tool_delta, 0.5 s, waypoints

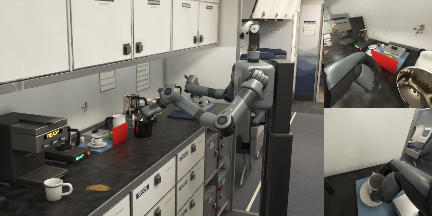R 263 587 3128, -24 82 52, 89 -3 46, 48, tips 16 14 123, 26 78 125, 6 79 125, -13 42 56. L -99 550 2168, -29 87 41, 82 0 58, 27, tips 17 -25 123, 25 -68 125, 6 -69 125, -13 -40 67. Base. Camera 664, 0 21 98, 100 0 0

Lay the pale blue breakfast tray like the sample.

R504501510502497499485t502518498i499490498m500490498r500500500 L500500500t500500500i500500500m500500500r500500500 B500500500
